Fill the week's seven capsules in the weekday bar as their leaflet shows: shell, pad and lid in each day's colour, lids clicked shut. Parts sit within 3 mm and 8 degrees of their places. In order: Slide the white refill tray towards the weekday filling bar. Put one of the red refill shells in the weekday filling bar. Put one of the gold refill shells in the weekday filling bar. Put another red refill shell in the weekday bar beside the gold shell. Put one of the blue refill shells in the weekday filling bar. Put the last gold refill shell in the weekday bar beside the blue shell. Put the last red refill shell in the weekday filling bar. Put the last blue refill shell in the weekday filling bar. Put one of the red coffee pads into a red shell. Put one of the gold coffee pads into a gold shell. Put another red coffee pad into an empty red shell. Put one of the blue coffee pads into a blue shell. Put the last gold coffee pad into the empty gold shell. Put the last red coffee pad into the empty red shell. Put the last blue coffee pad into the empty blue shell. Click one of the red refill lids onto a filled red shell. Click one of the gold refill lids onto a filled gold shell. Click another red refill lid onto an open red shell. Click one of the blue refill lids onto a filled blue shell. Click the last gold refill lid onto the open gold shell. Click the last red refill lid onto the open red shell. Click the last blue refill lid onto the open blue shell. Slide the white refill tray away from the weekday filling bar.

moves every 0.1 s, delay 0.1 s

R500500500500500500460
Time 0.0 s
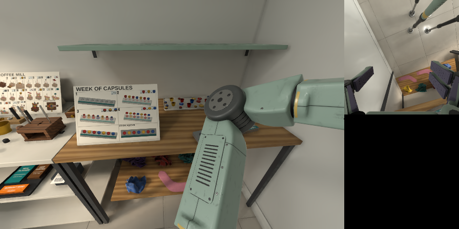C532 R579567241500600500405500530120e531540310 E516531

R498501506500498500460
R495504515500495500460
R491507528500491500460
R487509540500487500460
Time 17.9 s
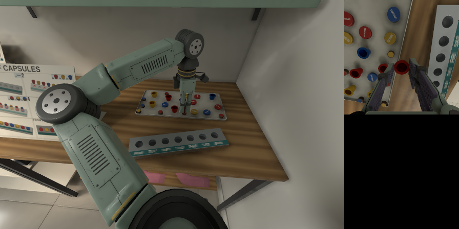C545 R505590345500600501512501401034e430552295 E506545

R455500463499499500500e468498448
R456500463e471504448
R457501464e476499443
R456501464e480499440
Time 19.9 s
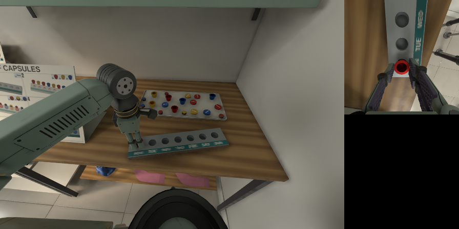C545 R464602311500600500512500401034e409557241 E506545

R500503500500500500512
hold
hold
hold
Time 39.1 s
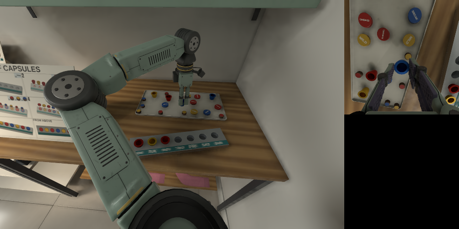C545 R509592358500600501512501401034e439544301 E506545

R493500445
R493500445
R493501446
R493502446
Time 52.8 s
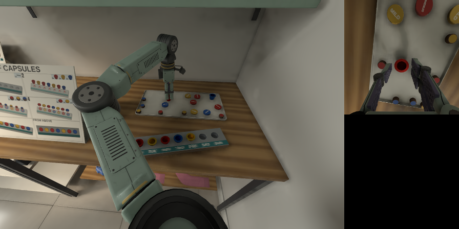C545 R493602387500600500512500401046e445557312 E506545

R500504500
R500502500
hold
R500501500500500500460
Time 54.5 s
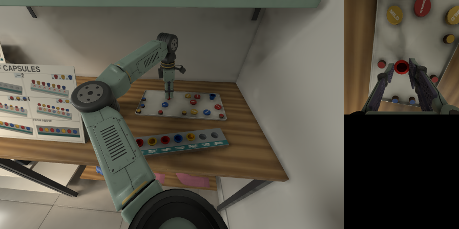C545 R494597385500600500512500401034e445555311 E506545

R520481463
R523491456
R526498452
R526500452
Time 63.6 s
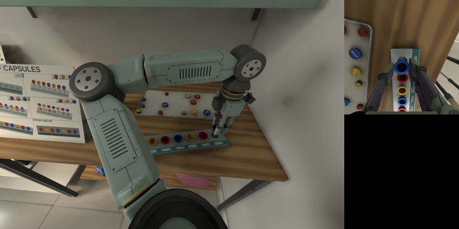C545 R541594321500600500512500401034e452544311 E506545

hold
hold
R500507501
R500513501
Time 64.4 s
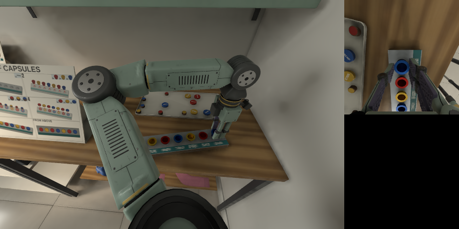C545 R541601321500600500512500401034e452547312 E506545

R499505500
R499502500500500500512
R500501500
hold
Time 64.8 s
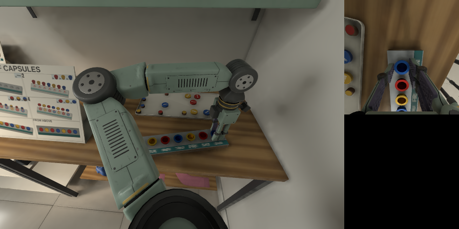C545 R541603321500600500512500401040e451547312 E506545

hold
hold
hold
R499492501
R497485505500498500500
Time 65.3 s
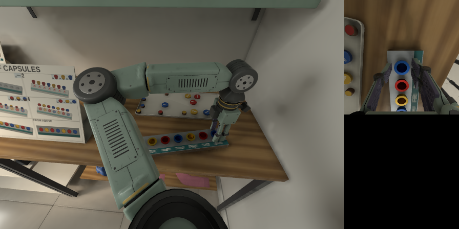C545 R541603321500600500512500401047e451547312 E506545

R489482517500493500500
R480485530500489500487
R472491541500485500500
R469497546500482500500
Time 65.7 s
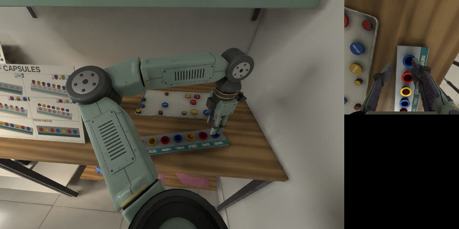C545 R535596330500600500523500403043e447546309 E506545

R467500548500481500500
R467500549501481500500
R467500548501482501500
R468500548501482501500
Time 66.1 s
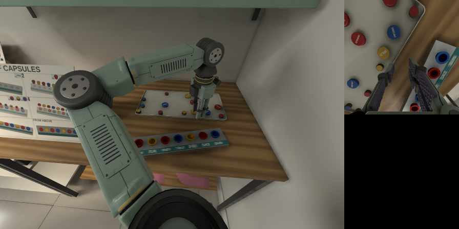C545 R522595350501600500548499412034e444547306 E506545

R468501548501482500500
R468501548501482500500
R467500549501481501500
R468500548501481501500
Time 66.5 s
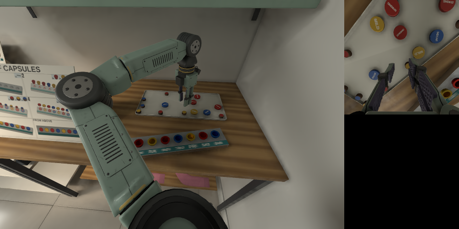C545 R510595368501600500567499426033e444548308 E506545

R468501549501481500500
R468502549501482500500
R472505543501484501500
R477507536501486501500
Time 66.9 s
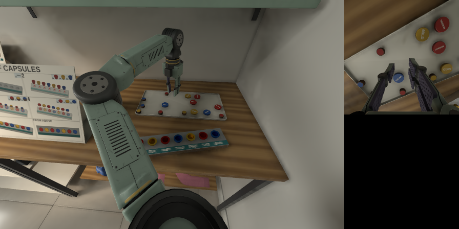C545 R495596391501600499586499449033e453551314 E506545

R484509525501491501500
R491509515501495501500
R497506507
R500503502501499500500
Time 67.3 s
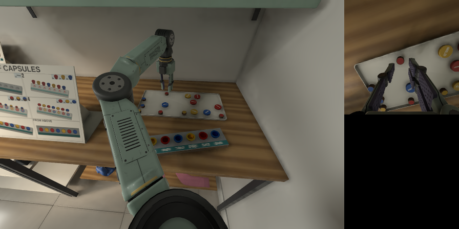C545 R489599400500600499592500460034e457553318 E506545

hold
hold
hold
hold
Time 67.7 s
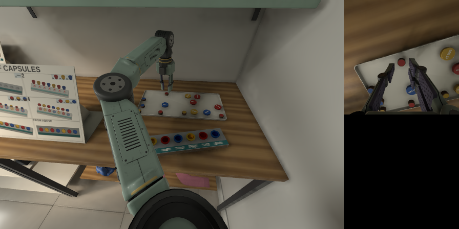C545 R489600401500600500592500461034e456553318 E506545

R500505501
R500510501
R500513500
R500512500
R500510500
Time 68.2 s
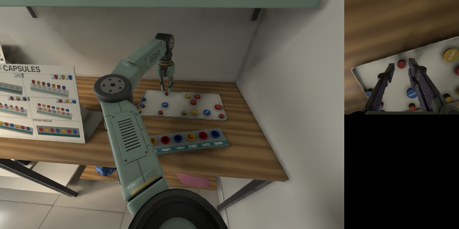C545 R489604401500600500592500461034e455555318 E506545

R500507500
R500504500
R500502500
hold
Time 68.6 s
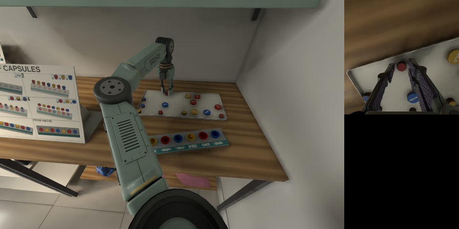C545 R489606401500600500592500461034e455556318 E506545

R500500500500500500466
R500500500
hold
hold
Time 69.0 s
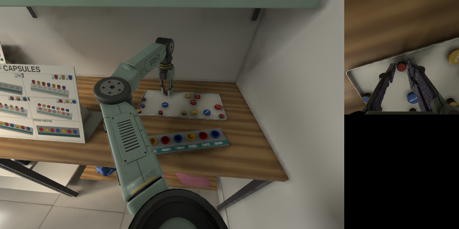C545 R489606401500600500592500461022e455556318 E506545

hold
hold
hold
hold
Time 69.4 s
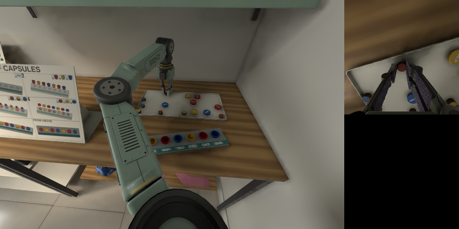C545 R489606401500600500592500461022e455556318 E506545

hold
hold
R500491499
R499480497500501500500
R496470486500505500500
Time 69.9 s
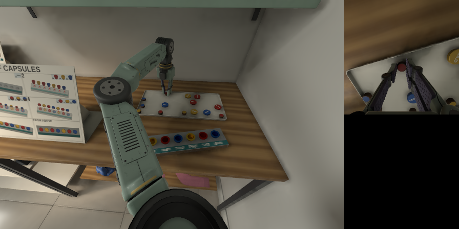C545 R489604400500600500592500461021e455555317 E506545

R492469472500509500500
R489478459500514500500
R486490449499517500500
R484497444499519500500
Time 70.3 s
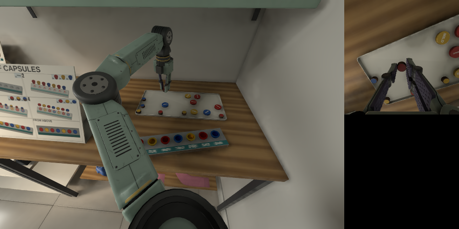C545 R486593388500600501585501447021e442548306 E506545

R484499443499519500500e460502460
R485500444498519500500
R485501443498519500500
R484501442498519499500
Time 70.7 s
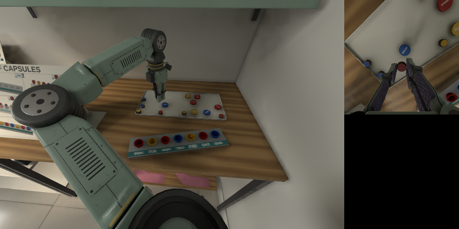C545 R479593364499600501567501426021e426549288 E506545

R485500444498518499500
R485501444498519500500
R485501443499519500500
R485501444499519500500e484500446
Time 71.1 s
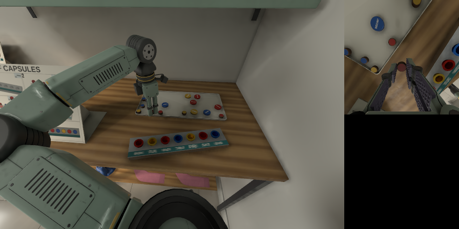C545 R472593341500600501545501410021e415553269 E506545

R484501444499519500500e487499442
R486501450498517500500e491503450
R488504456498515500500e495500452
R492505468499510500500e498500463
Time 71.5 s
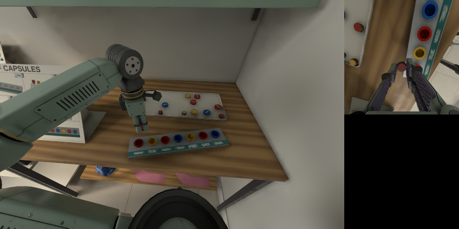C545 R466593319500600501520501402021e411553247 E506545

R495505480499506500500e499503479
R497503491
R499501497
hold
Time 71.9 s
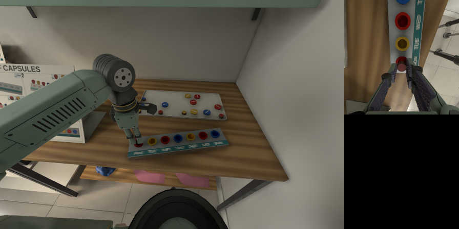C545 R463595311500600500513500401021e410554241 E506545

R500501500500501500500
hold
R500500500
R500500500
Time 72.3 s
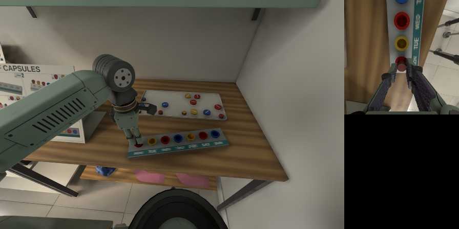C545 R463595311500600500512500401021e410554241 E506545

R501505500
R501509500
R501510501
R500508501
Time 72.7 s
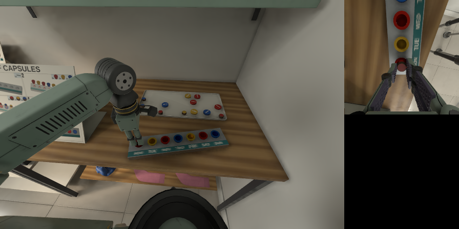C545 R464598311500600500512500401021e410555241 E506545

R500507500
R500506500
R500504500
R500502500500500500512
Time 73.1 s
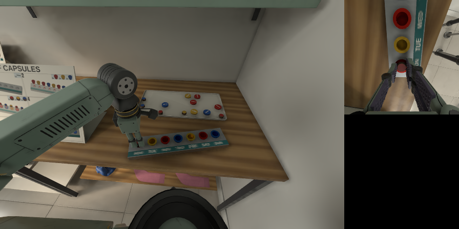C545 R464601311500600500512500401021e410556241 E506545

hold
hold
hold
hold
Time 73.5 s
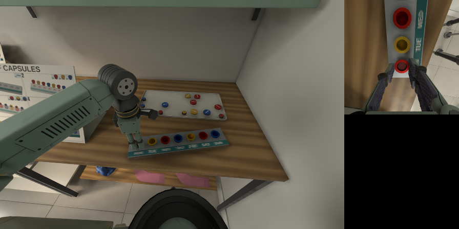C545 R464601311500600500512500401034e410557241 E506545

hold
R500493501500499500500
R503487503500497500500
R511487511500490500500
R521491521500482500496
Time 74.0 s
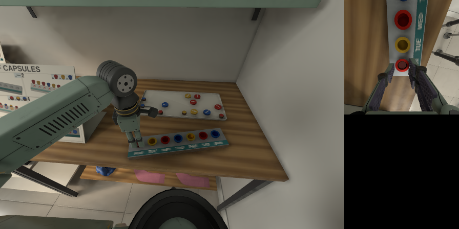C545 R465597312500600500515500401034e411553244 E506545

R528495528500476500500
R531497531500473499500e513479541
R532499532500471499500e512490546
R533500533501471500500e512500551
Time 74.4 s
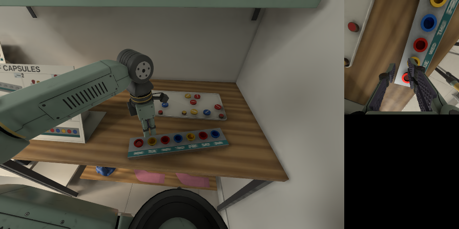C545 R477595324500600499548499413030e416544261 E506545

R534500533501471500500e513506552
R534500533501471500500e517504549
R533500533501471500500e519505546
R532500532501472500500e522504543
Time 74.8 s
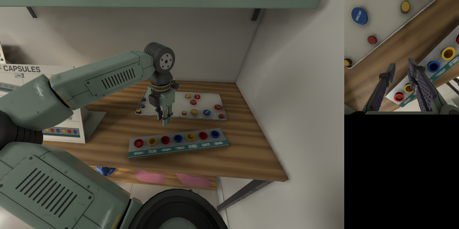C545 R491595337500600500580500440030e424545282 E506545

R532501533501472499500e525497538
R532502533501472499500e527498536
R531504531501472500500e526505536
R529507528500475500500e525505531
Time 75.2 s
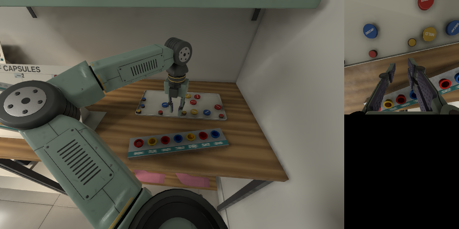C545 R505596351500600500597500477030e435546298 E506545

R521509521500482500500e518502520
R512510513501489500500
R505506505501495499500
hold
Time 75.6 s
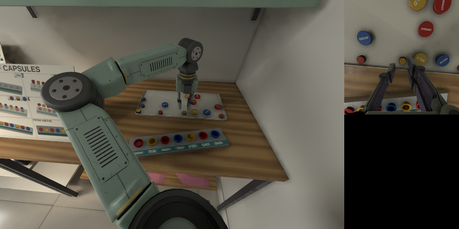C545 R512599358500600500600500501030e441546304 E506545

R500500500501500500500
hold
R500501500
R500506500500498500500
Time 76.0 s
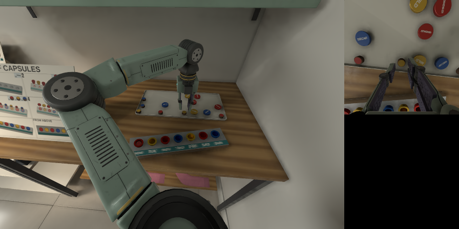C545 R513599358500600500600500501030e441546304 E506545

R500510500500496500500
R500513500500496500500
R500513500
R499510500500499500500
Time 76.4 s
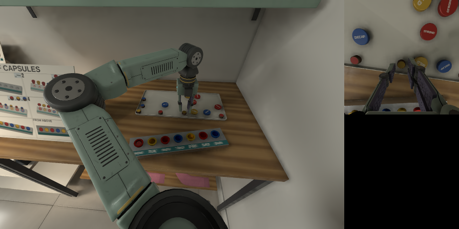C545 R513604358500600500600500506030e440548304 E506545

R500507500
R500504500
R500502500
R500501500
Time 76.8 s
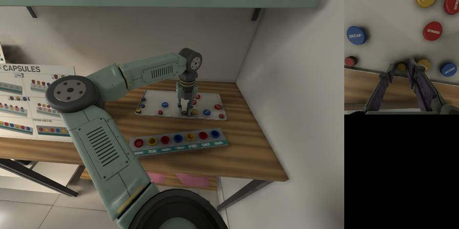C545 R513606358500600500600500507030e440549304 E506545

R500501500500500500470
hold
hold
hold
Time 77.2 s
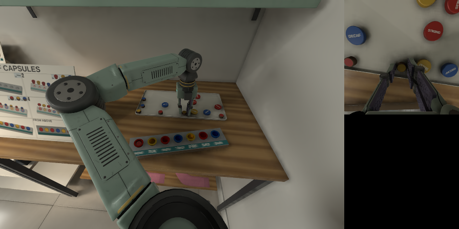C545 R513607358500600500600500507023e440549304 E506545

hold
hold
hold
hold
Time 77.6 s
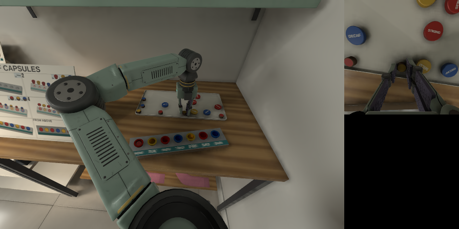C545 R513607358500600500600500507022e440549304 E506545

R500492499
R499483498500502500500
R494474492500508500500
R487471484500515500500
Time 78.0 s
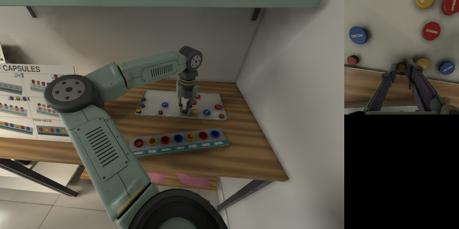C545 R512602358500600500600500504022e439546302 E506545

R483477478500520500500
R480486475499523500500
R480495473499525500500
R480499473499526500500
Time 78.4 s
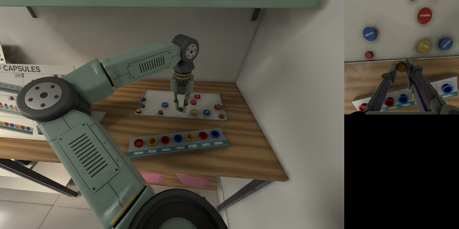C545 R505593348500600501597500474022e431547294 E506545

R479500473499526501500
R478501473499526501500
R479501473499526500500
R480501473499526500500e483503471
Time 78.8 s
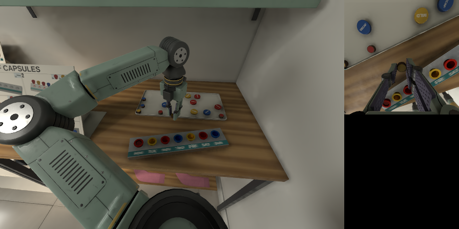C545 R496593337500600501580500440022e422553285 E506545

R479500472499526501500e484501469
R479500472500526501500e485501467
R480501474499525500500e485503466
R479501473499525500500e488500463
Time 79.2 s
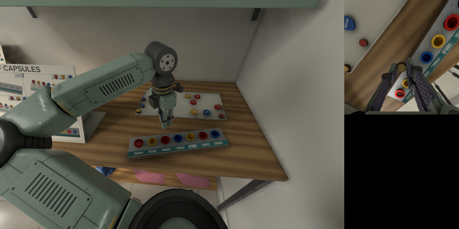C545 R487594326500600501552501415022e416554271 E506545

R479502473499525500500e489502463
R481503475500523500500e492502465
R486505481499518500500e494501472
R491505487499512500500e497500481
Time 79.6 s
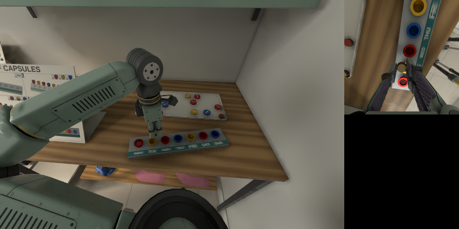C545 R478595315500600501520501402022e411555256 E506545

R496503495499506500500e499499491
R498501499e500499497
hold
hold
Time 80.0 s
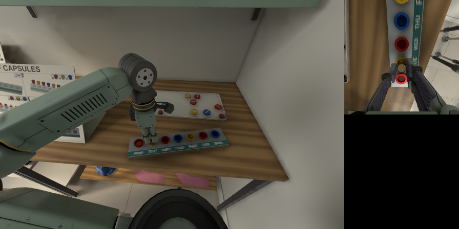C545 R476596313500600500512500401022e411554253 E506545

R501504500
R502509500
R501510500
R500508500
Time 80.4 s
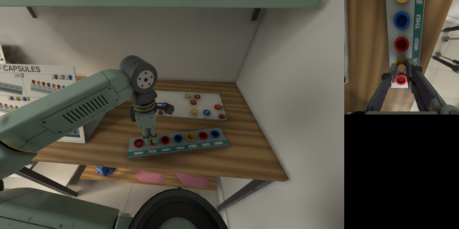C545 R477598313500600500512500401022e411555254 E506545

R500506500
R500505500
R500504500
R500502500500500500512
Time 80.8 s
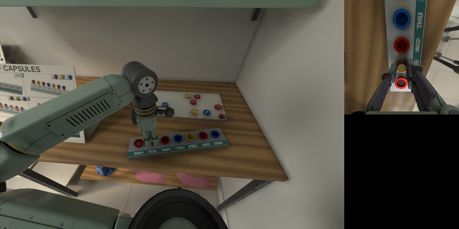C545 R477601313500600500512500401022e410557254 E506545

hold
hold
hold
hold
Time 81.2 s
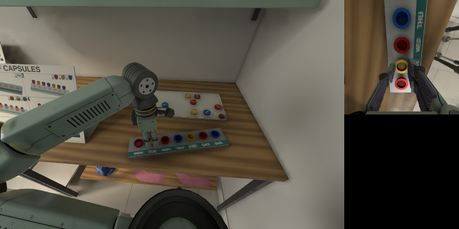C545 R477601313500600500512500401034e410557254 E506545

hold
R500494501
R500488503500497500500
R501488511500489500500
